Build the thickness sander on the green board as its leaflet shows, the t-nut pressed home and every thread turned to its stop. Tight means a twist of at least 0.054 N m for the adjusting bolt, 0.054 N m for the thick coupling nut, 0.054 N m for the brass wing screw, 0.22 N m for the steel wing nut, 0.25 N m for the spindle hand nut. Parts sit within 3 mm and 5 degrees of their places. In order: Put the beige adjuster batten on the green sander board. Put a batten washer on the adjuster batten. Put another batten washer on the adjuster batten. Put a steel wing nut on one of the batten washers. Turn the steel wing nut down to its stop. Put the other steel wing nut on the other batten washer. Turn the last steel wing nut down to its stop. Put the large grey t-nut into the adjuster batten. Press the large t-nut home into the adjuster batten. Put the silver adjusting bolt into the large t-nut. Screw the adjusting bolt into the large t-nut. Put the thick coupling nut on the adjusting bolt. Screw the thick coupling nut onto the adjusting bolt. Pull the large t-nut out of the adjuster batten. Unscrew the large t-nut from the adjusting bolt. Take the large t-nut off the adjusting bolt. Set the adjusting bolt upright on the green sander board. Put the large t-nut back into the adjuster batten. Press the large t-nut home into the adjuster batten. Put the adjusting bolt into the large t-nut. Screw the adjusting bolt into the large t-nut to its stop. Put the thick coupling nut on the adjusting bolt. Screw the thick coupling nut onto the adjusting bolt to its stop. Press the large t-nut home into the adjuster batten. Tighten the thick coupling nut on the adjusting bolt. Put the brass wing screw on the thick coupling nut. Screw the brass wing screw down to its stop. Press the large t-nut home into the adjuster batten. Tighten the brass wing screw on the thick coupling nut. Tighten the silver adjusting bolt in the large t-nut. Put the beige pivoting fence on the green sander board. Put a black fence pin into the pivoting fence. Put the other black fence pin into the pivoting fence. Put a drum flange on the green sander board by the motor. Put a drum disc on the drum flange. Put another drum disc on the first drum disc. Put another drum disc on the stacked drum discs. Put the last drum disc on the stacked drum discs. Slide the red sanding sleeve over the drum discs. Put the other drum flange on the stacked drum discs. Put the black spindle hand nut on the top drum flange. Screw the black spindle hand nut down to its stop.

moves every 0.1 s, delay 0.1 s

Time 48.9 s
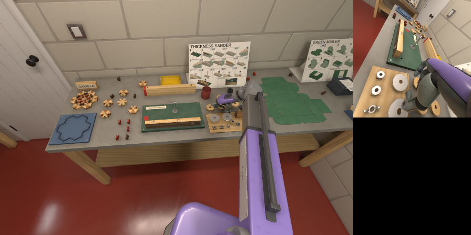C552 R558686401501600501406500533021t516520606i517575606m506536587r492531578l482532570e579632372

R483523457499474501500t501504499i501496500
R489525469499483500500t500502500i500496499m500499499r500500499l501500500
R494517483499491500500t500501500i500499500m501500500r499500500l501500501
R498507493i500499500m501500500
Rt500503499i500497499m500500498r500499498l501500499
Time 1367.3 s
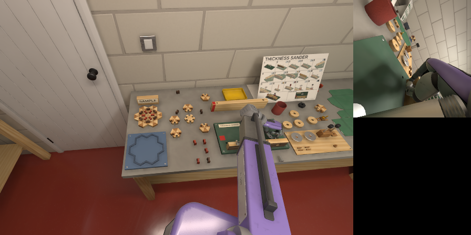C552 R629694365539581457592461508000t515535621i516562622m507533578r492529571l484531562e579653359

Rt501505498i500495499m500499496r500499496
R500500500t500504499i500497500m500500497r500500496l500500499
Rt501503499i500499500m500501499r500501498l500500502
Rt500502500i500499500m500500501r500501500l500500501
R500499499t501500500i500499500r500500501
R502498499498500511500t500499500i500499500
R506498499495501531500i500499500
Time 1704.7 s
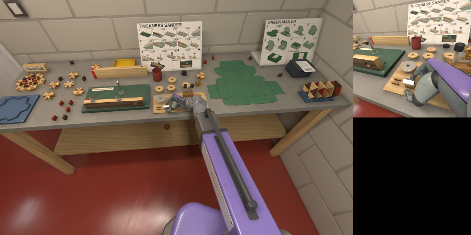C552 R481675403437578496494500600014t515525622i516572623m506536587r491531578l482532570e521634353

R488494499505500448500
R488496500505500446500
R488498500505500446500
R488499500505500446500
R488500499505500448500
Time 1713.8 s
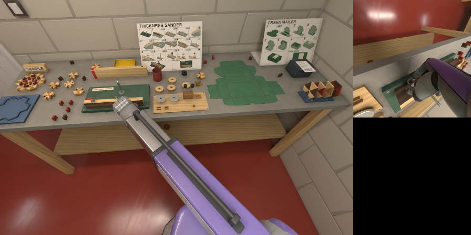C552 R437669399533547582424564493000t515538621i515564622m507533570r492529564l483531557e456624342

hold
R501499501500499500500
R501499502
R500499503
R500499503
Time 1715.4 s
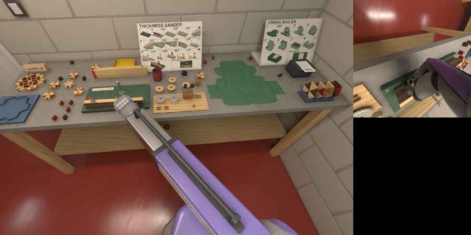C552 R437669401532547582424564493000t515538622i515564622m507533570r492529564l483531557e456624344

R501499502t501513494i502487497
Rt501512495i502488498
R501499501i501489498
Ri501490498
R501499501
Rt501512495
hold
Ri501491498
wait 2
R500499501
Rt501511496i501492498
R500499501500500501500
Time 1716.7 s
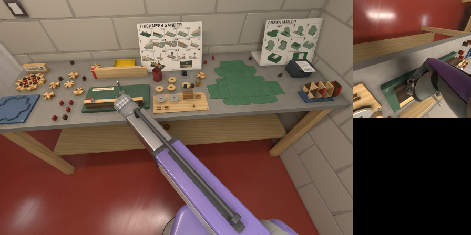C552 R437669402532547582424564492000t515538621i515564623m507533570r492529564l483531557e456624345

R501499501500500504500
R501499501499500510500t501510496
R502499501499500517500
R503499501498500521500
R503499500498500523500
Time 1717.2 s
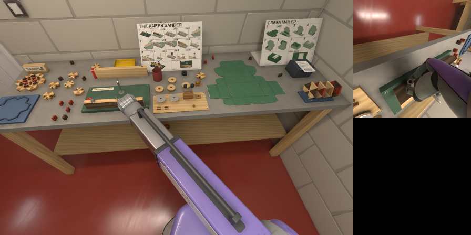C552 R437669402526552581416554492000t515537621i515564622m507533570r492529564l483531557e461624345

R503499500498500524500
R503499500499500523500
R502499500499500515500
hold
hold
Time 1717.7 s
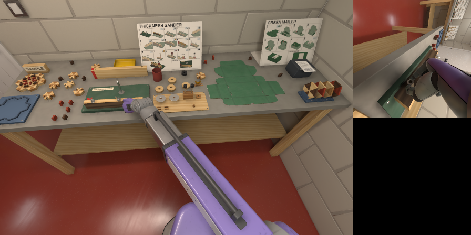C552 R437669402506560580403521491000t515537621i515564622m507533570r492529564l483531557e474628345

hold
hold
R501499499
R501499497
hold
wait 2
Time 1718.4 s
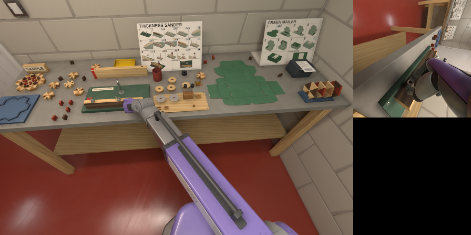C552 R437670401505560580403521491000t515537621i516565622m507533570r492529564l483531557e475628345

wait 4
Rt501505498i501496499r500500499
R500499499t501500500i500499500r500501500
Rt500499500i500501500r499500500
Rr500500499
Rt500500499i500501500r500500499
Rt500499500i500502500
Rt500495500i500505501m500500501r500500501l500500501
Rt500489500i499507500m500502505r499500503l500500502
Rm499501510r500499506l500500508
Ri500503500m499500509r499501509l500500508
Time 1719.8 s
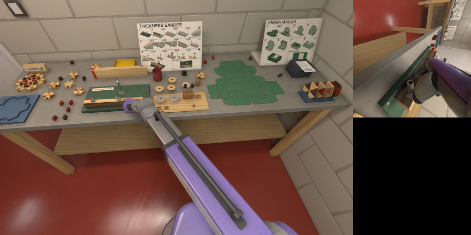C552 R437670401505560580403521491007t514530622i515570623m507533572r492529565l482531557e474628345

Rm499502509l500501509
R500498500499500500500t501502500i500499500m500503508r499503507l500502508
R499497501497502500500i500496500
R498497501496502500500
Ri500497500
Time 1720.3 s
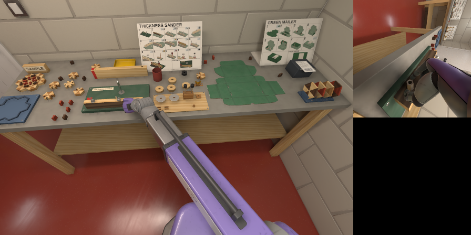C552 R437669401506561579403521491013t515525621i515572623m506536586r491531578l482532569e474628346

Rt500503500i500498500m500500499r500499499
Rt500500501i499500500m499500500r500499500
Rt500502500i500497500m500499500r500499499
Rt500499500i499500500m500500501
Ri500501500r500500499
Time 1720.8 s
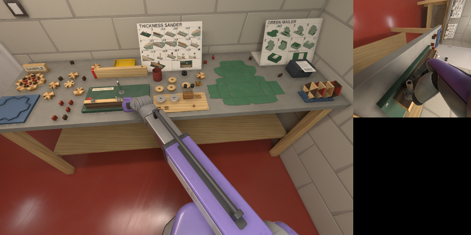C552 R436669401507563577402521492009t515527622i515568623m506536587r491531578l482532570e473627346

R500499500500500497500i500501500
R498501499501500481500
R497502499503500463500
R496501499505500453500
R496501499505501451500
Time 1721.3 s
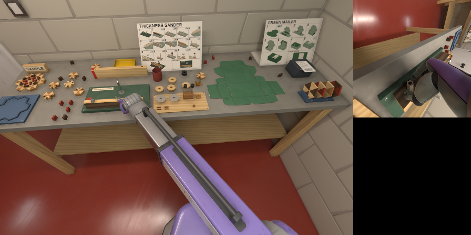C552 R436670402526556579414551492011t515526622i515569623m506537587r491531578l482532570e464624347

R496500499504501455500
R497500499504501462500
R499500499502501477500
R500500499501501490500i500501500
R501499499
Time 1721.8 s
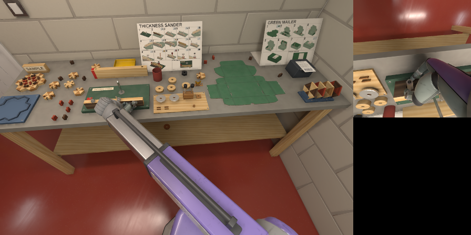C552 R436669402552527581459591496011t515526622i515568623m506537587r491531578l482532570e437627346

Ri500502500
hold
Ri500501500
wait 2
Rt500503500i500500501
R500500500t500504500i500496500
Rt500504500i500497500
Rt500504500i501495499
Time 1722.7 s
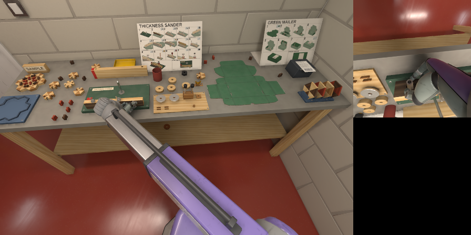C552 R436670402553526581459591497008t515529622i515567623m506537587r491531578l482532570e436628346

R501499499t500504500i501496499
R501499499500500503500t500501500i500498500m500500499
R502498499499500513500t500503499i500496500m500498496r500499496l501500497
R503496500498500525500l501499496
R504496500497500532500t501505498i501494499m500498496r500499496
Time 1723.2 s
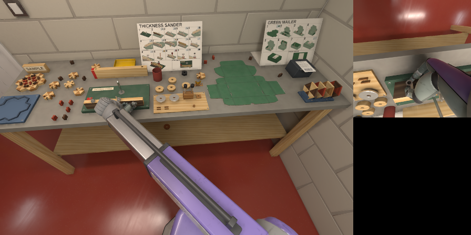C552 R436670401551530581453588496002t515532622i516563622m506536586r491531578l482532570e438627346

R505496500497500535500t501506499i501494499m500498496r500499496l501499496
R505496500497500535500m500498496r500499496
R505497500497499534500m500499496r500499496l501500497
R505497500498499530500m500499497r500499496l501500498
R505497500499500525500t501505498i500496499m500500497r500500496
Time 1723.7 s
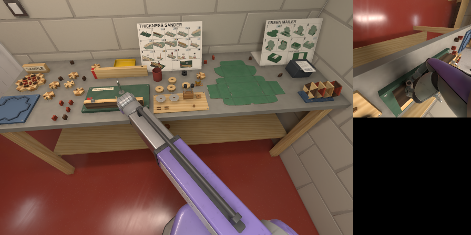C552 R436669401526557578413549493000t515533622i516561622m506533579r492530572l483531563e461623346

R503498500499500516500t501504499i500497500l501500500
Rt501503499i500498500m500501501r500501500l501501502
R501499500t501504499i500496499
Rt501505498i501495499
Rt501506498i501493498m500500499r500500498l501500500
